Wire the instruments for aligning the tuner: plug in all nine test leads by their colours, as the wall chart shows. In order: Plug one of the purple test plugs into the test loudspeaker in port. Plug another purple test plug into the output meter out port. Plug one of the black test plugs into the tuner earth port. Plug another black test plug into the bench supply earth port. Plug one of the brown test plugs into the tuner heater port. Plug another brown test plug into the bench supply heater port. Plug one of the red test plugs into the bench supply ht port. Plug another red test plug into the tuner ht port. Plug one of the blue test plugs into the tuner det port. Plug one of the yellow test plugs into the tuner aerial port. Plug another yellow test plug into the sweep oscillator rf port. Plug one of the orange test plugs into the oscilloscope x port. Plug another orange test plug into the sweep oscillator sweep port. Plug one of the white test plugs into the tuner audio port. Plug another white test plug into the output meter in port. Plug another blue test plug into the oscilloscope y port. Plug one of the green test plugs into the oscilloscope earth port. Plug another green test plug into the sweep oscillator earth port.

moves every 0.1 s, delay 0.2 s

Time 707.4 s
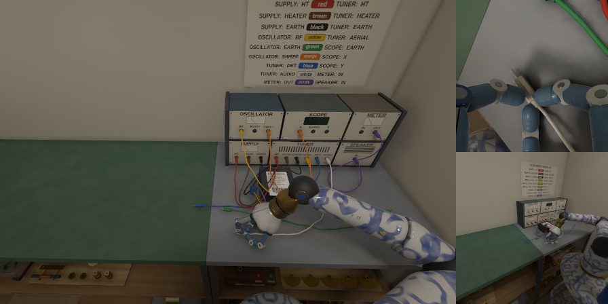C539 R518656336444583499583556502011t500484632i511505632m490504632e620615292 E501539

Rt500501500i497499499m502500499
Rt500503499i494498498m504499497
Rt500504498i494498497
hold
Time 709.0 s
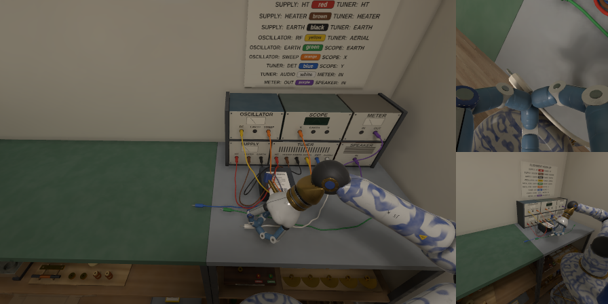C539 R528629328444583506582556494001t500491629i508503632m492502632e624605277 E501539

R549466515501524501500i486494489m515494489
R552471517501525502500t500507496i485494488m515493488
R555479518501524502500i484493487m516493487
R557487519501522501500t500508495m517492486
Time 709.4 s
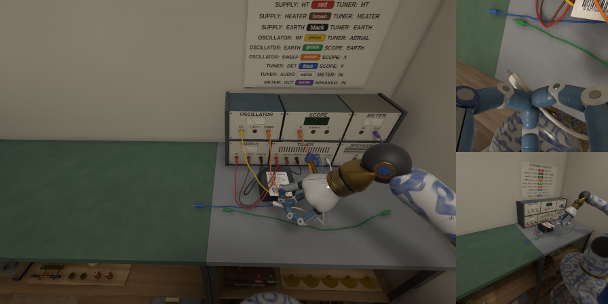C539 R549614335448581526574559466001t500491630i508503632m493502632e625600260 E501539

R559494520501521501500t500509494i483492486
R559499520501520500500i482492485m518492485
R559503520501520500500t500510493i481492484m519491483
R559504521501519500500i481491483m520491483e500504491
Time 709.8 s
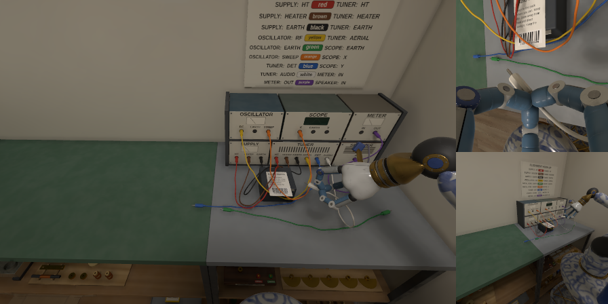C539 R574610343456579542558561446001t500492630i508502633m493502633e625600250 E501539

R558504522501519500500t500511492i480491482m520490482
R555504523501519500500m521490481
R551503526502518500500t500512491i479490480m522490480
R546502530502516500500m522489479
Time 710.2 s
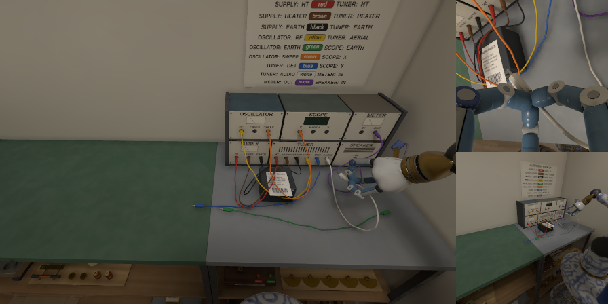C539 R599612353468578553541562433000t500492630i508502633m493502633e625600248 E501539

R540502534501515500500
R534502537501514499500
R528501539501512499500
R523500539501511500500
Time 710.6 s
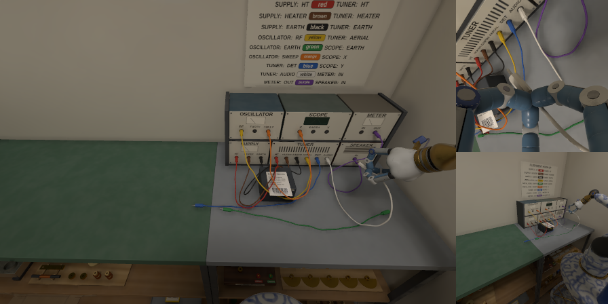C539 R617613367479578560525563427000t500492630i508502633m493502633e624598256 E501539

R520500540501511500500e496496533
R518500541501510499500
R517500542501509499500
R516500540502509499500
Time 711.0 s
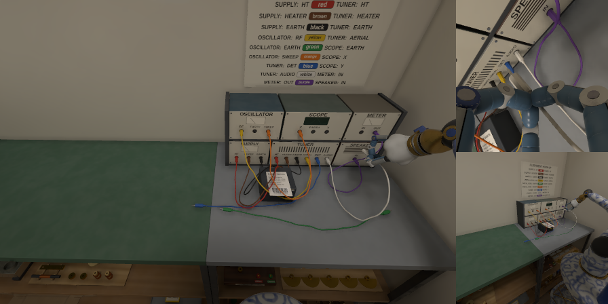C539 R626613385487577562514563424000t500492630i508502633m493502633e622595271 E501539

R514499534502508499500
R511499527501507499500
R506500515
R502500505
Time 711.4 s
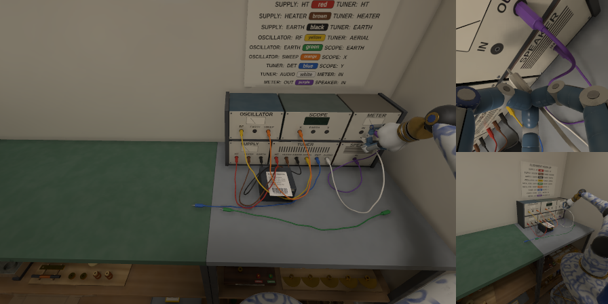C539 R632614399494577564506564423000t500492630i508502633m493502633e618594285 E501539

hold
hold
hold
R500499501502502500500
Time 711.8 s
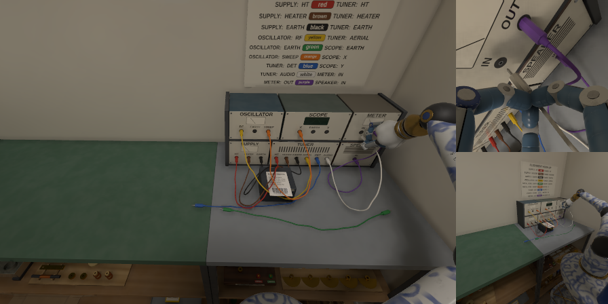C539 R633614401496577564505564424000t500492630i508502633m493502633e618594286 E501539

R500498502505504500500
R500498501505504500500
R500498500504503500500
R499499501
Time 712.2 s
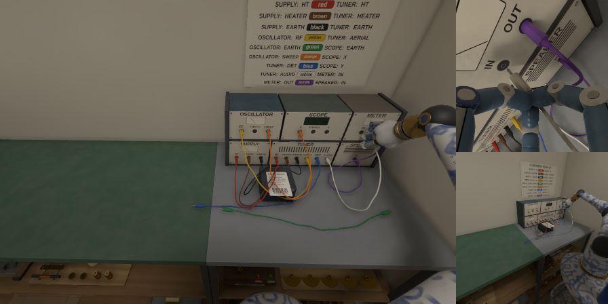C539 R633613401499573568502568427000t500492630i508502633m493502633e619594284 E501539

R500499502
R500500504
R500500505
R500500505
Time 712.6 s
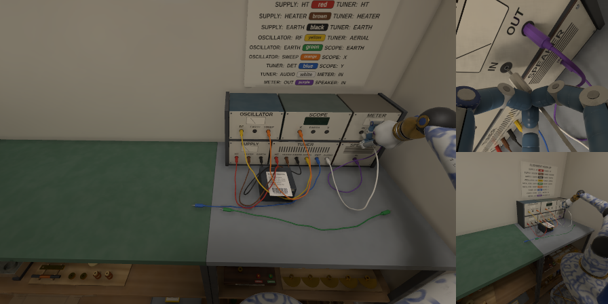C539 R633613402499572569501569428000t500492630i508502633m493502633e619594283 E501539

R500499506
R500499507
R500500509
R500500509
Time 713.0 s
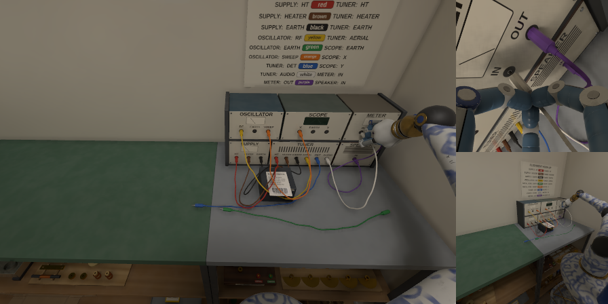C539 R633612404499572569501569428000t500492630i508503633m493503633e618594286 E501539

R500500510501500500500t500512491i478489480
R499501512
R499501512
R499501511
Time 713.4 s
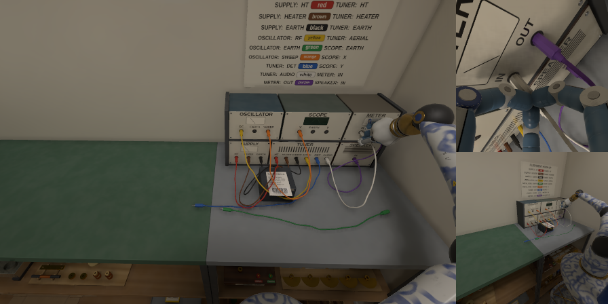C539 R633612407499572569501569428000t500493630i508504633m493504633e617594289 E501539

Rm523487479
R499502505
R499502501
R499502501
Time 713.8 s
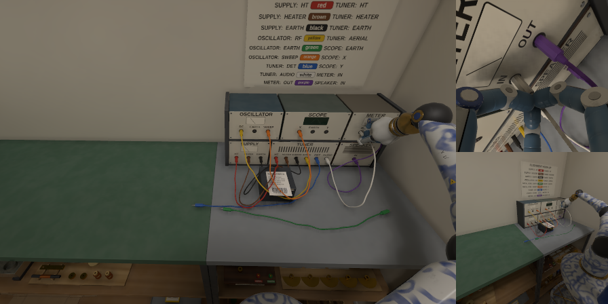C539 R633612407500572570501570428000t500494630i508504633m492504633e617594289 E501539

Rt500511491i478488479
R499501502
hold
R500500501
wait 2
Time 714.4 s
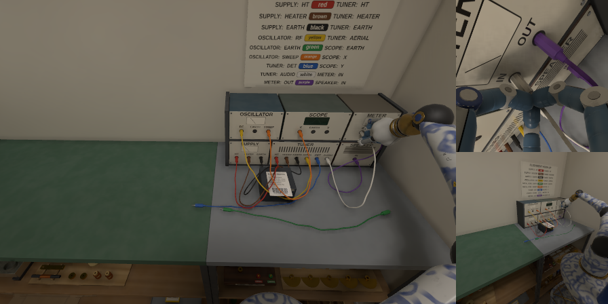C539 R633612406499572570501570428000t500493630i508504633m493504634e617594288 E501539

hold
R500500500
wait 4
R500500501t500510492i481490482m520489481
R500501502t500502497i491496491m509496491
Rt500493501i503503497m497503497
Rt500490502i507505499m493505499
Rt500490503i508506500m491506500
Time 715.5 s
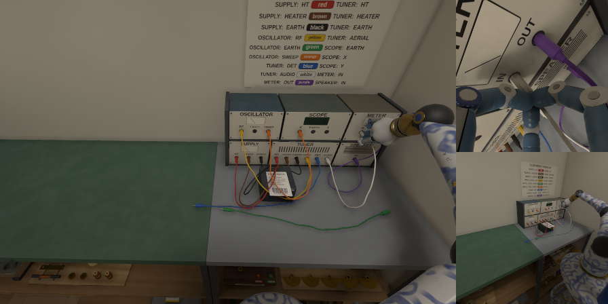C539 R633612406499572570501570428001t500492630i508503632m492503632e617594288 E501539

R499500500
Ri502502501m497502501
Rt500500501
Rt500501500m501500500
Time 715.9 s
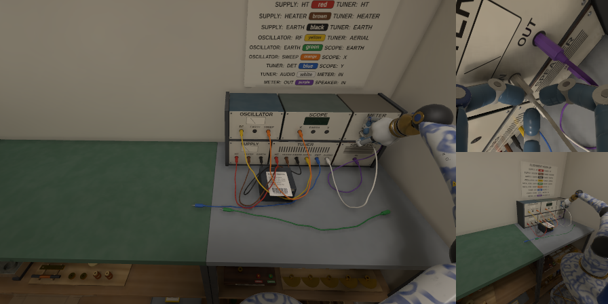C539 R633613407499572570501570428020t500482633i515509633m484509633e617594288 E501539

hold
R500494493500499500500
R500486483500498500500
R499483467499494500500
R497486452498489499500
R486491449498485499500
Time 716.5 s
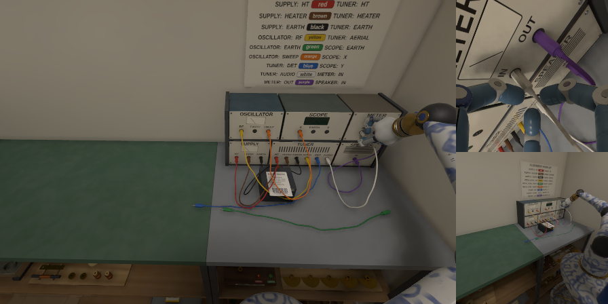C539 R633609401498572570503570428019t500483633i515509633m485509632e619592281 E501539

R468496456498483499500
R452501469498483499500
R443503481498484499500
R439505489498485500500e502505499
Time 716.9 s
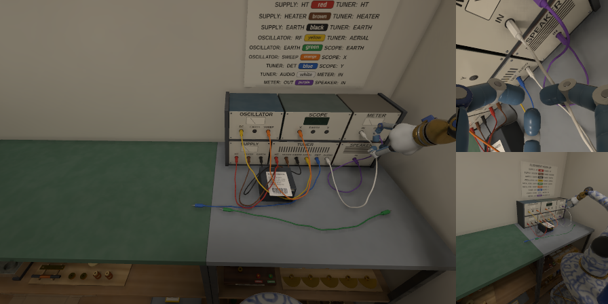C539 R623606382485573567520568429019t500483633i515509633m485509632e623593266 E501539

R437506491498486500500
R437506491498486500500
R437505491498486500500
R438505492498486500500
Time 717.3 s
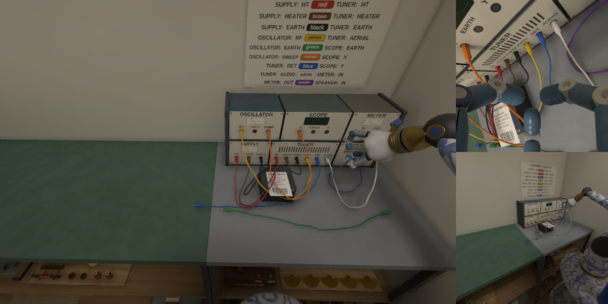C539 R596608376474575561535566434019t500483633i515509633m485509632e623594265 E501539

R438506492498486499500
R437506492498486499500
R437505492498486500500e495498523
R437505492499486500500e493498527
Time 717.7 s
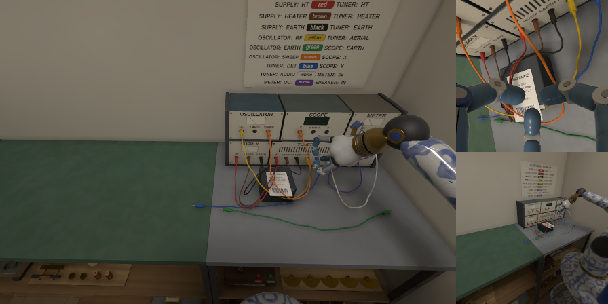C539 R569610372464577552549564440019t500483633i515509633m485509632e621591271 E501539

R437505491499486500500
R437505491498486499500
R438505492498487499500
R438506492499487500500
